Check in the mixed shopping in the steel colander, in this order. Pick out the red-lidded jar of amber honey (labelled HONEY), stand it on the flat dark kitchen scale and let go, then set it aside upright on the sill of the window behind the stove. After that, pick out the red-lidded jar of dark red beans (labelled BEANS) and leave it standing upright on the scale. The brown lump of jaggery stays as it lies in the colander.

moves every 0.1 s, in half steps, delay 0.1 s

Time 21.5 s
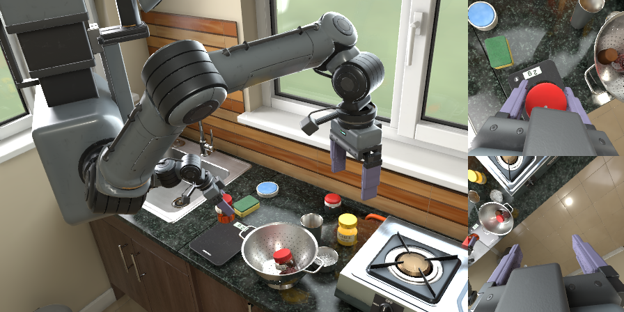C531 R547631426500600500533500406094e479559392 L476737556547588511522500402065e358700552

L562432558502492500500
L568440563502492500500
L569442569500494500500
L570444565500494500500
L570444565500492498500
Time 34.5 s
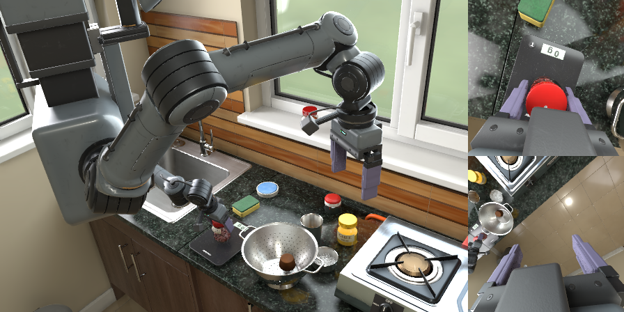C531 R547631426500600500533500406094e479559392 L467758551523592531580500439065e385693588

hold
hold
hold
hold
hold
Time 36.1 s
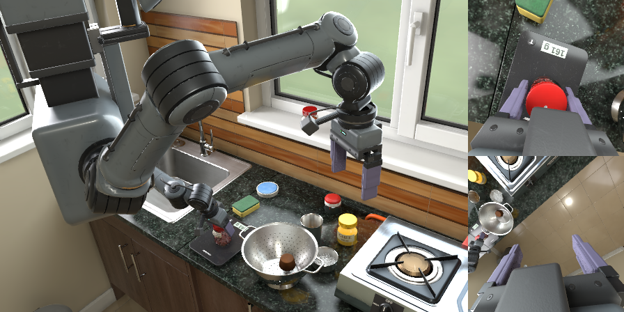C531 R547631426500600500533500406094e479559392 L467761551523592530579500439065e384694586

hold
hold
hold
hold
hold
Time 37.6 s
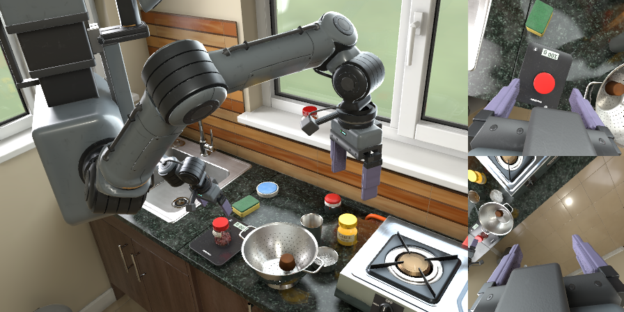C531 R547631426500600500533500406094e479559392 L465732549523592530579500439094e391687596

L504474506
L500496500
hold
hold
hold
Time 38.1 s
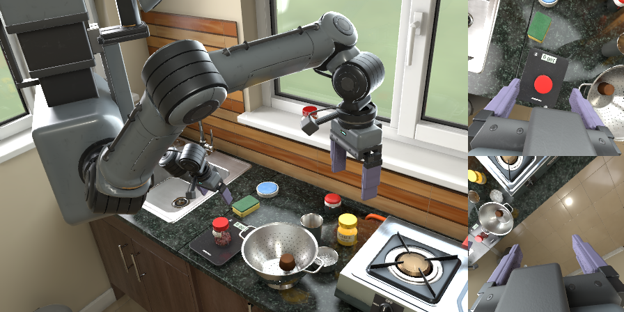C531 R547631426500600500533500406094e479559392 L466724550523592530579500439094e392687596

hold
hold
hold
hold
hold
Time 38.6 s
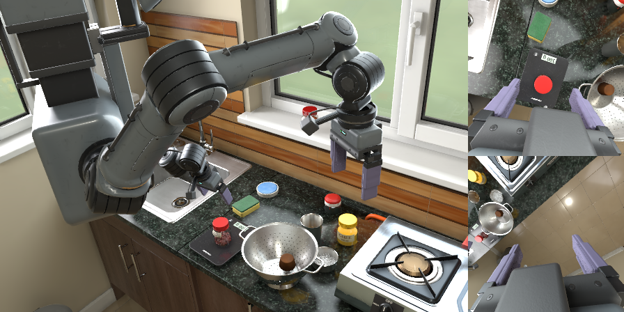C531 R547631426500600500533500406094e479559392 L466724550523592530579500439094e392687596

hold
hold
hold
hold
hold
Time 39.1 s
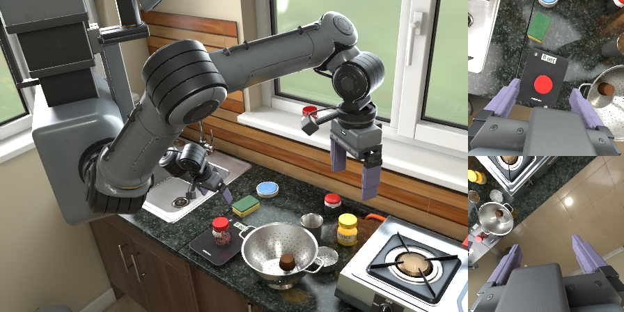C531 R547631426500600500533500406094e479559392 L466724550523592530579500439094e392687596

done
